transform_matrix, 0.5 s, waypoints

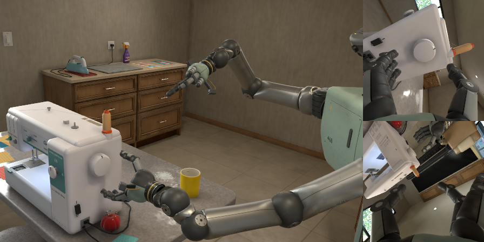R 656 -162 441, 68 61 -39, -42 77 48, 68, tips 0 -48 145, 23 103 129, 0 39 146, -23 103 129. L 835 55 226, 72 -70 -2, -30 -33 90, 107, tips 0 61 145, 23 -60 147, 0 -64 147, -23 -59 147. Camera 723 1012 719, -7 -95 -32, -100 6 5
right matrix: -0.596 -0.420 0.685 0.656 0.162 0.772 0.614 -0.162 -0.787 0.477 -0.392 0.441; gripper: 0.068; thumb: 0.000 -0.048 0.145; index: 0.023 0.103 0.129; middle: 0.000 0.039 0.146; ring: -0.023 0.103 0.129
left matrix: 0.632 -0.297 0.715 0.835 0.635 -0.330 -0.698 0.055 0.444 0.896 -0.020 0.226; gripper: 0.107; thumb: 0.000 0.061 0.145; index: 0.023 -0.060 0.147; middle: 0.000 -0.064 0.147; ring: -0.023 -0.059 0.147

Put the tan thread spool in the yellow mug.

right matrix: 0.026 -0.655 0.755 0.714 -0.700 0.527 0.482 -0.125 -0.714 -0.541 -0.445 0.437; gripper: 0.046; thumb: 0.000 -0.038 0.145; index: 0.023 0.102 0.130; middle: 0.000 0.028 0.145; ring: -0.023 0.102 0.130
left matrix: 0.479 -0.515 0.711 0.778 0.465 -0.538 -0.703 0.089 0.744 0.668 -0.019 0.242; gripper: 0.110; thumb: 0.000 0.065 0.145; index: 0.023 -0.062 0.147; ring: -0.023 -0.062 0.147
